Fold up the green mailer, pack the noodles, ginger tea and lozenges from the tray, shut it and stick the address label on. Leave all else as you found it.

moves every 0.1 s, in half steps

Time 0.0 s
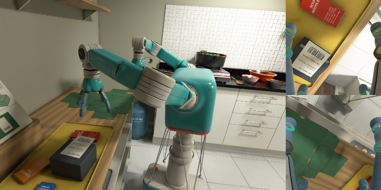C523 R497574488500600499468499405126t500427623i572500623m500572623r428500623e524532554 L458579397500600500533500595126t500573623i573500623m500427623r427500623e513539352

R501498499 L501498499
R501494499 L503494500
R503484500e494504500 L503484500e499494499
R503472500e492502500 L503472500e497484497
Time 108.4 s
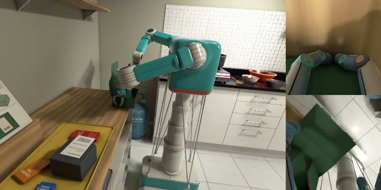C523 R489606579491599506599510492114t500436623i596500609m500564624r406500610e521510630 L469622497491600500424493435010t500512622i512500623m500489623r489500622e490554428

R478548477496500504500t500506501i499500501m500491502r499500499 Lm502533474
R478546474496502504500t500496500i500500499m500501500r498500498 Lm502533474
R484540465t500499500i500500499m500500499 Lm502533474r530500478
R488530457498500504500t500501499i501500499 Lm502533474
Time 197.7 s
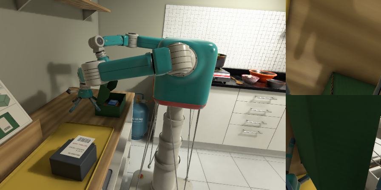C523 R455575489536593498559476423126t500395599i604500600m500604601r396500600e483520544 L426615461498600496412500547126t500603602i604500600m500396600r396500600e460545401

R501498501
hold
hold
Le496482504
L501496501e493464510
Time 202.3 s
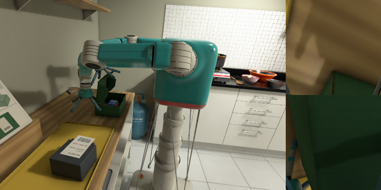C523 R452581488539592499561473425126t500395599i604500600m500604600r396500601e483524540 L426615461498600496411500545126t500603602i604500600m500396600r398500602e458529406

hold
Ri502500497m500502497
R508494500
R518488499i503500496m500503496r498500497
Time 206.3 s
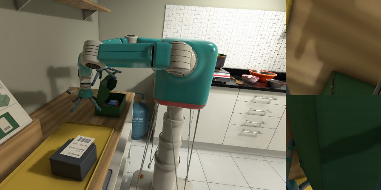C523 R454582488538593498561474425126t500395599i604500600m500604600r396500600e483523541 L426615461498600496410500545126t500603602i604500600m500396600r397500602e458529406

R530530497501500510500i502500497m500504495
R531538498501500516500m500503495
R526540498502500520500i503500496
R523540498502500523500
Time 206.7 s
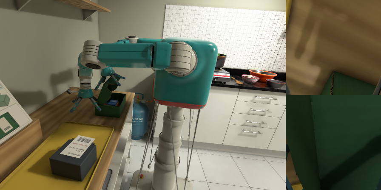C523 R460591488525597500564483425126t500395599i605500600m500605599r396500600e484525547 L426615461498600496411500545126t500603602i604500600m500396600r398500602e458529406

R518544499500500527500m500503495
R514546501502500531500
R510540499502500528500
R507522499501500516500i503500495
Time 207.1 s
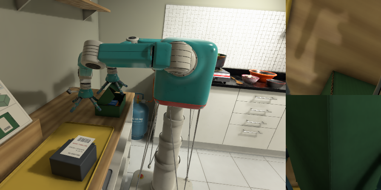C523 R462600488506600501566497425126t500395599i604500600m500605599r396500600e485527552 L426615461498600496411500545126t500603602i604500600m500396600r398500602e458529406

R503506500500500506500
hold
Ri503500495
Rt500510510i493500507m500493507r507500507
Rt500522520i490500511m500490511r516500515
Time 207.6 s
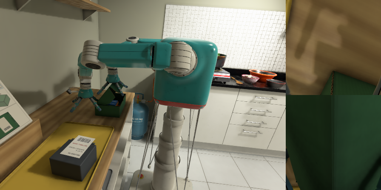C523 R462600488505600501566498425126t500395599i605500599m500605599r396500601e485527552 L426615461498600496411500545126t500603602i604500600m500396600r398500602e458529406

Rt500527519r517500515
Ri497498503m498498502
Rt500516506i501497499m497501498
Rt500522505i503497497m497503497r499500499
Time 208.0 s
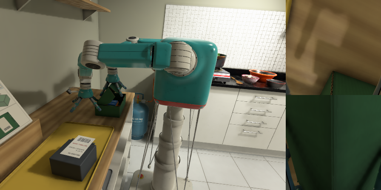C523 R462600488504600501566498425126t500417618i597500608m500597608r415500617e485527552 L426615461498600496411500545126t500603602i604500600m500396600r398500602e458529406

R506500497t500523506i503496497m496503497r494500496
Rt500517505i501496499m495503497
Rt501510504i497495503m495500500
hold
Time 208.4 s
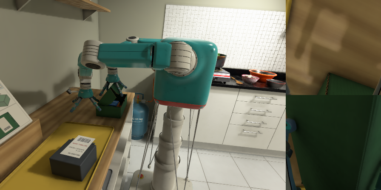C523 R462600488504600502566499425126t500429622i600500605m500600605r411500615e485526552 L426615461498600496411500545126t500603602i604500600m500396600r398500602e458529406

Rm500497504
Rm500495505
Ri498500502m500495505
Rm500497502
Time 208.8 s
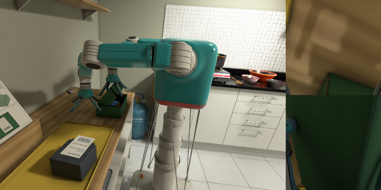C523 R462600488503600502566499425126t500429622i598500606m500597608r410500614e485526552 L426615461498600496411500545126t500603602i604500600m500396600r398500602e458529406

Ri497499503m500499501
Rt500502502i498500502m500499501r501500501
Rt500504501i490500508m500496503r506500504
Ri485500512m500497503
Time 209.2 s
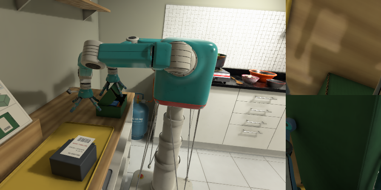C523 R462600488504600502566499425126t500429622i596500609m500596609r412500615e485526552 L426615461498600496411500545126t500603602i604500600m500396600r398500602e458529406

Ri487500510r505500503
Rt500505501i493499505m500498501r505500502
Rt500506502i499498501r505500503
Ri504498497r506500503
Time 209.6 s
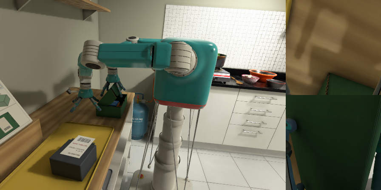C523 R462600488504600502566499425126t500430622i587500616m500592612r419500619e485527552 L426615461498600496411500545126t500603602i604500600m500396600r398500602e458529406

Rt499506502i506497496r506500503
hold
hold
hold
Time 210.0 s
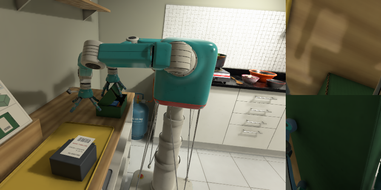C523 R462600488504600502566499425126t500430622i593500611m500592612r424500622e485527552 L426615461498600496411500545126t500603602i604500600m500396600r398500602e458529406

hold
R506502497499498496500
R509502498497498494500
R510502499497498494500
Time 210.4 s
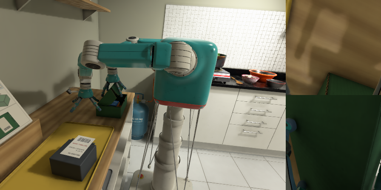C523 R462600488505600502566498425126t500429622i594500611m500592611r424500622e485527552 L426615461498600496411500545126t500603602i604500600m500396600r398500602e458529406

R510502499499498493500
R510504499498498491500
R511504498498500491500r502500501
hold
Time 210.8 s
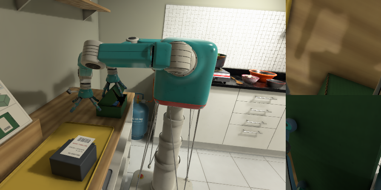C523 R463600488509600501567495426126t500429622i594500610m500592611r424500622e485527551 L426615461498600496411500545126t500603602i604500600m500396600r398500602e458529406

Rm500499501
Rm500498502
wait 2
R507504499499500496500
R509504498499500493500
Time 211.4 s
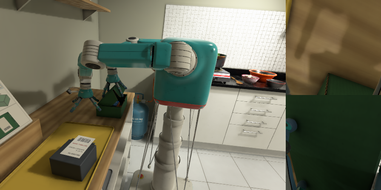C523 R463600488510600501567495426126t500430622i594500610m500592612r424500622e485528551 L426615461498600496411500545126t500603602i604500600m500396600r398500602e458529406

R509504498498500491500
R509504498499500493500
hold
R507504499499500496500
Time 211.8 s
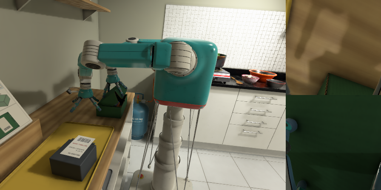C523 R464601488513599501566493426126t500429622i594500611m500592612r424500622e485528551 L426615461498600496411500545126t500603602i604500600m500396600r398500602e458529406

hold
hold
Ri496500503m500495504
Ri489500508m500488508
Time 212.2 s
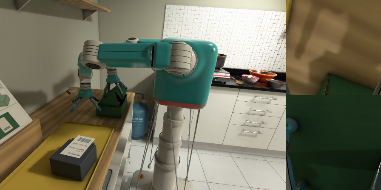C523 R464601488513599501566492426126t500430622i594500611m500592612r424500622e485528551 L426615461498600496411500545126t500603602i604500600m500396600r398500602e458529406

Ri490500507
Ri493500505m500492505
Ri499499501m499498501r503500502
Ri502498499m498501499
